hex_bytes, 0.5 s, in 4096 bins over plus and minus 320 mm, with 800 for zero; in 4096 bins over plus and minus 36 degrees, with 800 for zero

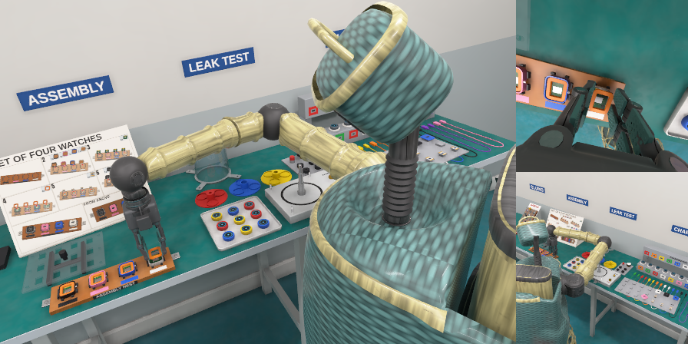R -354 628 767, 0 100 1, 93 -1 38, 33. Base. Camera 1459, -5 49 87, 99 11 0

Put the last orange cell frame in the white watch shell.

7FB7F980C7FF7FC7CABCF800800800
